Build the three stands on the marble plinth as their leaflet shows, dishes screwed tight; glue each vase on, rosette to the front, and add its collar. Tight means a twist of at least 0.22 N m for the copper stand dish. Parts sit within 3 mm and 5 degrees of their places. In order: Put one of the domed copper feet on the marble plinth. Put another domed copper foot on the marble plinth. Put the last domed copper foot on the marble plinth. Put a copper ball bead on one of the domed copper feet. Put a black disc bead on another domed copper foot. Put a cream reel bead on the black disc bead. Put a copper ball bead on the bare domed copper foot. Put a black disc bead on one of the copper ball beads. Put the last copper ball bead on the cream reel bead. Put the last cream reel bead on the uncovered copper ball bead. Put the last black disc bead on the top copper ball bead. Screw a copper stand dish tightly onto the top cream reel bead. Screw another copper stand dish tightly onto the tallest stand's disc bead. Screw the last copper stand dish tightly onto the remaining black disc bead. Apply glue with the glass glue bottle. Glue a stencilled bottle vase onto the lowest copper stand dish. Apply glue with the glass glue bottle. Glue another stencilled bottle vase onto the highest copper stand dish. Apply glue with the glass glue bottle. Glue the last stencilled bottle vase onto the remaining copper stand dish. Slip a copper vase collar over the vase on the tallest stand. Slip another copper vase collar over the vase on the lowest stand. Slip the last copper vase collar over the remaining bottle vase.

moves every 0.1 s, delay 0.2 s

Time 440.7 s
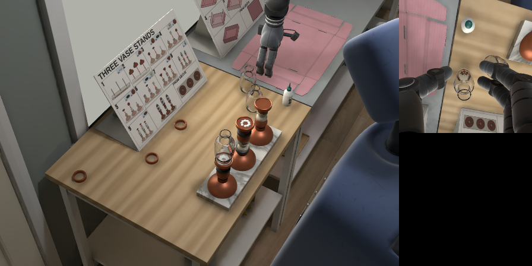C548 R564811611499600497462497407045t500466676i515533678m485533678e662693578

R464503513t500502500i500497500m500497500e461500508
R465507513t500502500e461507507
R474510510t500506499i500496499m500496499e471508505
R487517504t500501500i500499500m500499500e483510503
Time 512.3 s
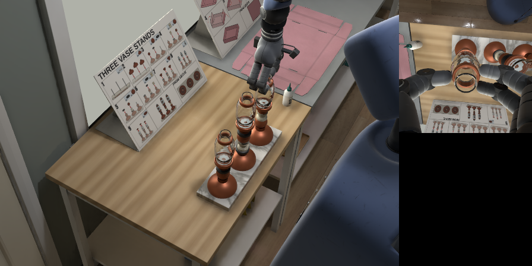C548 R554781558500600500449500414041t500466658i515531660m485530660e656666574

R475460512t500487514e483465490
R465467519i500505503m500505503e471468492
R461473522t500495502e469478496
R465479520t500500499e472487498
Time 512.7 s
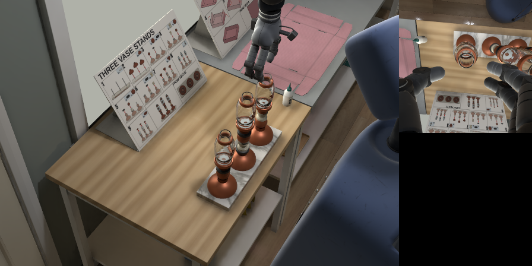C548 R547765562499600500449500414074t500449676i515546676m485546676e650652569

R475484515e479492499
R484488509e486496499
R492492503e494499500
hold
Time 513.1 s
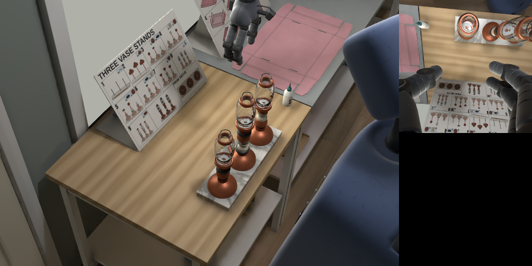C548 R534757570500600500449500414079t500448677i515550678m485549678e640647568

hold
hold
hold
hold
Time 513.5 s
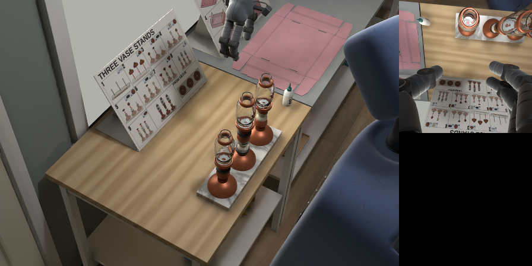C548 R533756571500600500449500414078t500449676i515550678m485549678e639647568

hold
hold
hold
hold
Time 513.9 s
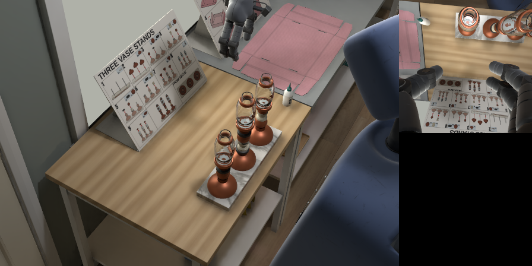C548 R533756571500600500449500414078t500449676i515550678m485549678e639647568

hold
hold
hold
hold
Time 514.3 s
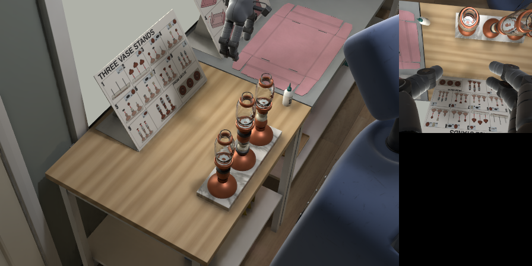C548 R533756571500600500449500414078t500449676i515550678m485549678e639647568

done
